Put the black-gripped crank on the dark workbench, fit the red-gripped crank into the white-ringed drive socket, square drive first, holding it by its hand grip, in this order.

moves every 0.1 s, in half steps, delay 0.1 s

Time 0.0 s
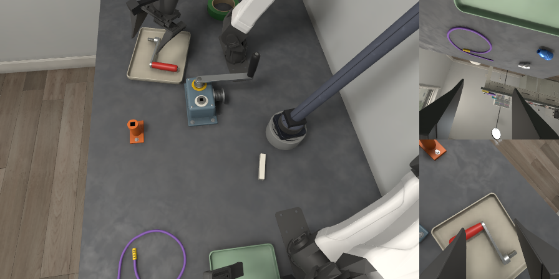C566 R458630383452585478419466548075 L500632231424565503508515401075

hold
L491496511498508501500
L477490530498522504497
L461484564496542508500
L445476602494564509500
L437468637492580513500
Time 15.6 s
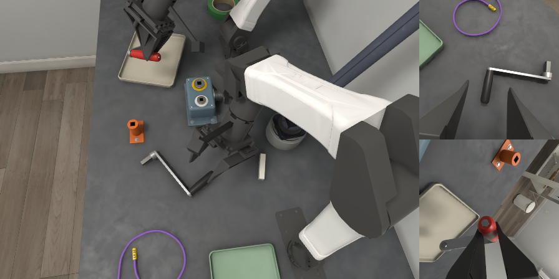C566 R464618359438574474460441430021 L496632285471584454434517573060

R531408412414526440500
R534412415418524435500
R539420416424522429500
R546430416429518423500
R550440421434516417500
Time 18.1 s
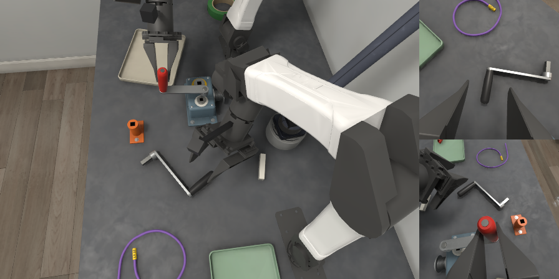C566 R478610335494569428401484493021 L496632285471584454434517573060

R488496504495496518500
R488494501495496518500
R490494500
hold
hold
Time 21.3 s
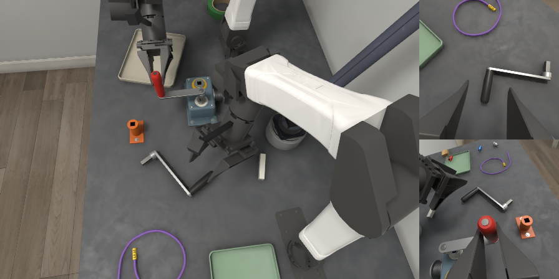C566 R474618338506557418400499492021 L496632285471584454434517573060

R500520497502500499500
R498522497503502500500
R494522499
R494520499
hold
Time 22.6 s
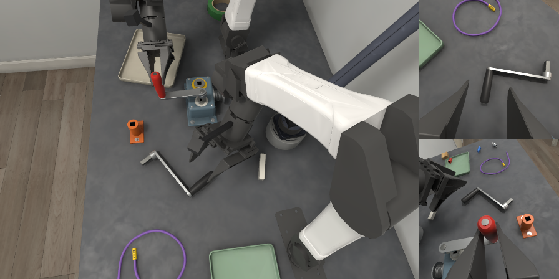C566 R474620338506556418400502494021 L496632285471584454434517573060

R484520511505506507500
R482520513
R482518513506506508500
R484518511
hold
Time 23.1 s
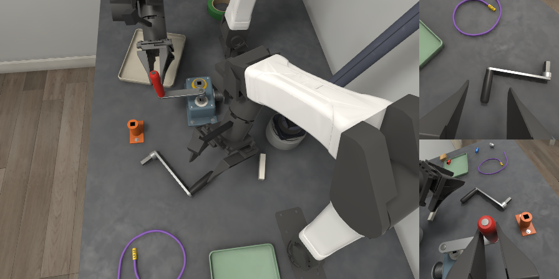C566 R473620339505556417400504497021 L496632285471584454434517573060

hold
hold
R487518509
R484518511507504510500
R480518514
R480518514507506510500
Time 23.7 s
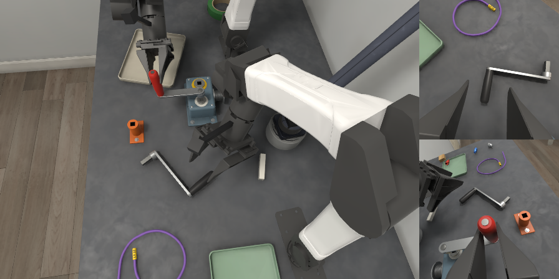C566 R473620340504557418400504498021 L496632285471584454434517573060

hold
R481512511504504509500
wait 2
R491508504501498512500
R498506497497492517500
R503504493494490516500
R506504491494488516500
R505508487494490512500
R505512487496492508500
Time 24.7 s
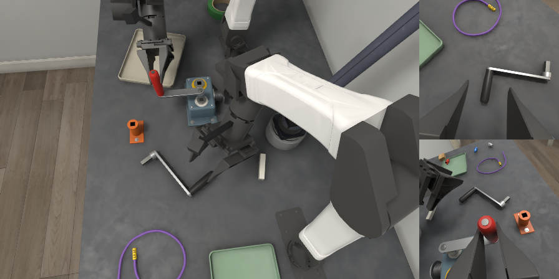C566 R473620340504556417400502497021 L496632285471584454434517573060

R500526490502496510500
R499538491509498513500
R497542492510498515500
R498542494
hold
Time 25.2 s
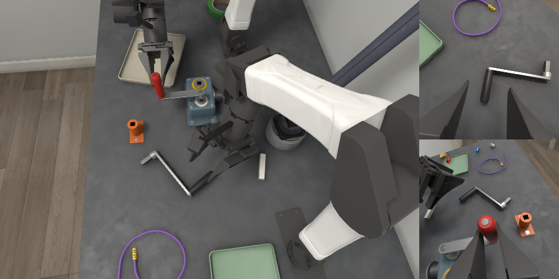C566 R474622339505555417400500494021 L496632285471584454434517573060

hold
R498534501513502508500
R503534500516502509500
R508530501
R512528499517500507500
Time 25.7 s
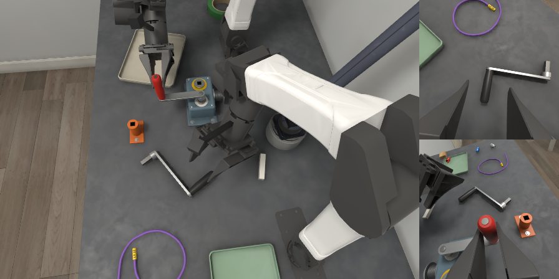C566 R474622338504555417400499494021 L496632285471584454434517573060

R509522499514500510500
R505512497510500510500
R503520498
R502530499508500504500
R502532499
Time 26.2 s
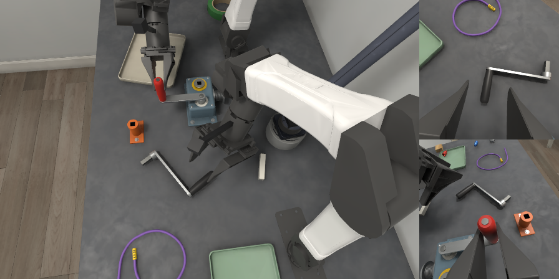C566 R475623338502558419400495494021 L496632285471584454434517573060

hold
hold
R500526500507502500534
R498518501506502498500
R501502504500500497500
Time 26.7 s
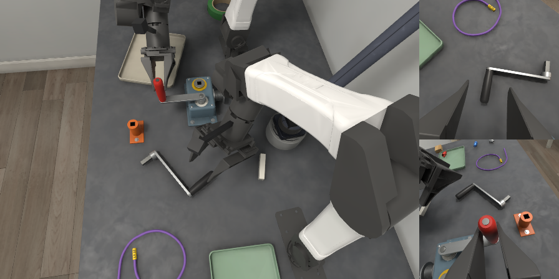C566 R475624337502558419400495494034 L496632286471584454434517573060

R498484511496498498500
R498476528
R498468550
R496460574493498500500
R497456590
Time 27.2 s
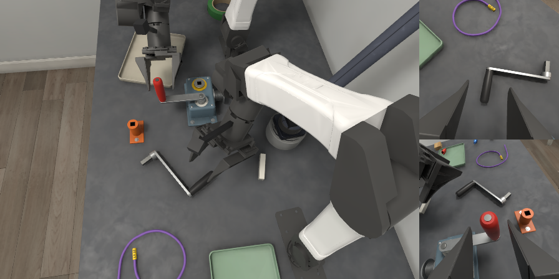C566 R475624340501559419400496495055 L496632286471584454434517573060

R507460587
R516466572
R523470547
hold
hold
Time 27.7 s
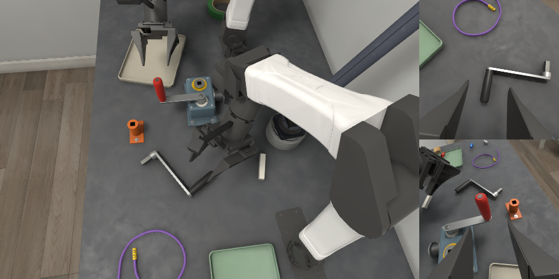C566 R472620354499559419400496498055 L496632286471584454434517573060

hold
hold
hold
hold
hold
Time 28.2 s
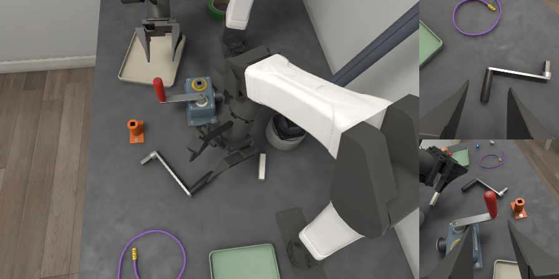C566 R475619355503558419400497494055 L496632286471584454434517573060

hold
hold
R491490501
hold
hold
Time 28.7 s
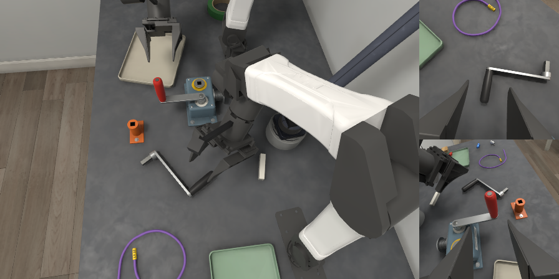C566 R475619355503558419400497494055 L496632286471584454434517573060

hold
hold
hold
hold
hold
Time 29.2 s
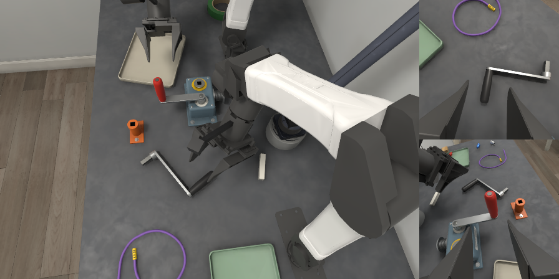C566 R475619355503558419400497494055 L496632286471584454434517573060

done
